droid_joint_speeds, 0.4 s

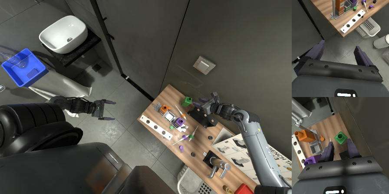R joints 61 32 -82 68 -46 7 -136, 591 -98 1090, 17 59 -79, 96 -27 0, 43. L joints -65 20 33 131 -57 -5 -172, 166 292 1102, 47 -52 -71, -76 -65 -3, 94. Torso joints 711. Base. Camera 200 34 1816, 24 21 -95, 66 -76 0

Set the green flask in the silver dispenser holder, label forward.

[-0.06, -0.30, -0.10, -0.41, 0.13, 0.10, -0.14, 0.54, 0.00, 0.00, 0.00, 0.00, 0.00, 0.00, 0.00, 0.00, 0.000, 0.000, 0.000, 0.000]
